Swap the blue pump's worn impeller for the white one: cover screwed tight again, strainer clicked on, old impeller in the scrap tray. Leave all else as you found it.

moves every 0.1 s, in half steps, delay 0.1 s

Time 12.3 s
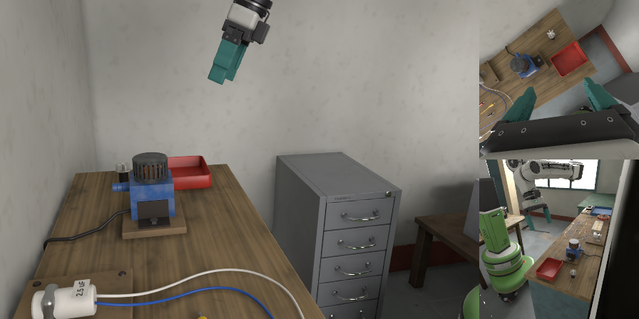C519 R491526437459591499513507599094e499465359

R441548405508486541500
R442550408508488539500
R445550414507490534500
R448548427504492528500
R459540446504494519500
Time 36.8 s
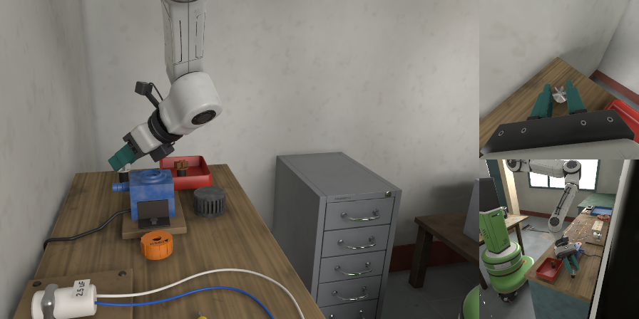C519 R440568442427562530539500592029e494466372

R500476500
R504452493500498500500
R512426482500496500500
R525414462500492500500
R540418437500488500500
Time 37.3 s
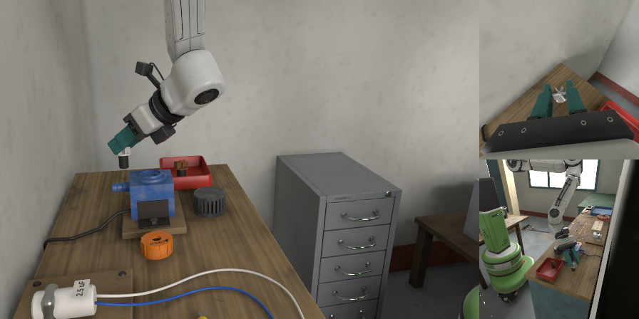C519 R442556439427562529537500593029e494458369

R556438414500484500500
R565458399500480500500e539462423
R565480399500480500500e540480429
R561498407500482500500
R549508425500488500500
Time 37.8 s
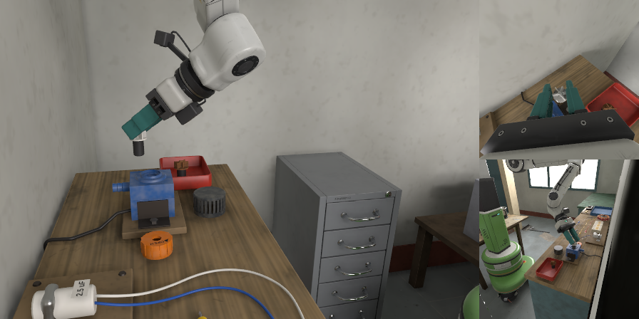C519 R456544416423562518522500597029e502445351

R536514448500492500500
R519510471
R509504488500498500500
R503500497500498500500
hold
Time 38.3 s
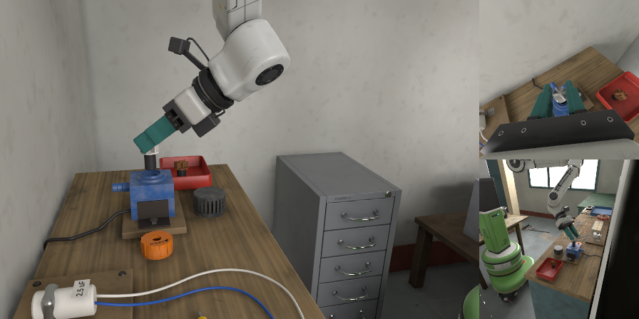C519 R463546406423562514517500599029e508447342

hold
R500508500
R500516500
R500520500
R500518500
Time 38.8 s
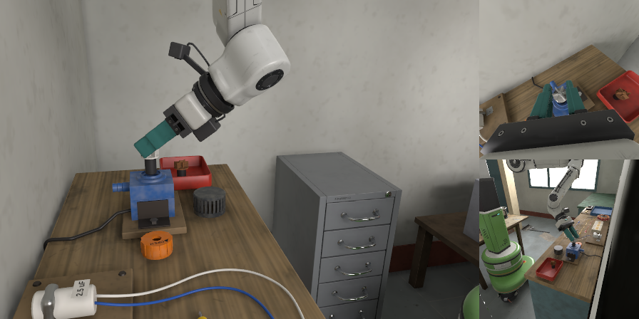C519 R463549406423562513517500599029e508449342

R500522500
R500528500
R500528500
R502524500
hold
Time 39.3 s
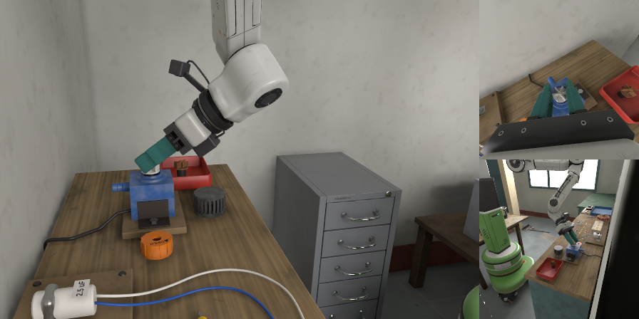C519 R463556406423562513517500599029e508455342

R500504500
hold
hold
R500500500500500500534
hold
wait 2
